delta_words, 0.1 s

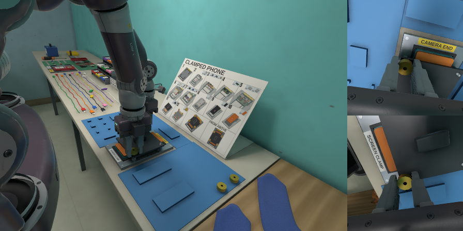R -98 374 472, 0 100 0, 83 0 56, 26. L -83 374 622, 0 100 0, 65 0 -76, 26. Base. Camera 421, 3 46 89, 100 -8 0

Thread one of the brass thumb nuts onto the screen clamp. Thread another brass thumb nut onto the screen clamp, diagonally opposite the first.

R down 2 tipaway 0 close 26 L down 2 near 1 tipaway 0 close 26 B500500500
